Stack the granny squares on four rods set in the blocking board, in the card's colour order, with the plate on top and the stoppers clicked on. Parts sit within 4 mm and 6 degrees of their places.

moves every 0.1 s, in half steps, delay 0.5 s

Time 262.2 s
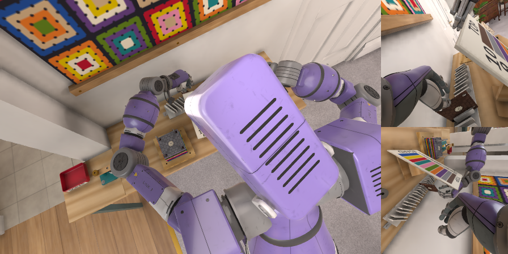C568 R519673374486558580402502482013t515533624i524561626m507561625r490541565e614673330 L462697371509599510436514424011t515466624i524440625m507439625r490460566e425653277

R516520518481532512500
R518522519481532512500
R518520519481530512500e481524491
R516520518481530512500
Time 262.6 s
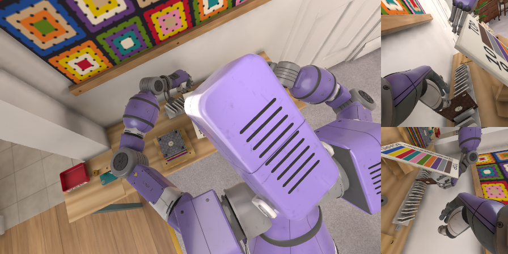C568 R523678377498569573401491505013t515533624i524561626m507561625r490541565e612678327 L462697371509599510436514424011t515466624i524440625m507439625r490460566e425653277

R518520516481532512500
R518522519482532513500
R518522519482532513500
R519522521481532512500
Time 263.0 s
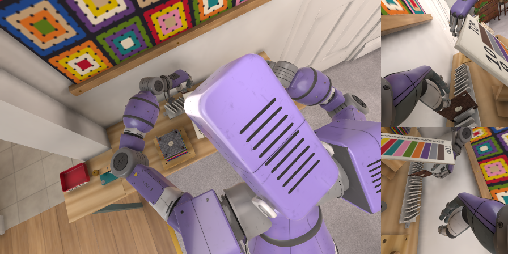C568 R527682381506579561406484530013t515533624i524561626m507561625r490541565e609683326 L462697371509599510436514424011t515466624i524440625m507439625r490460566e425653277

R518520519479532513500
R518520519481532512500
R519522518481532512500
R519522518481532512500
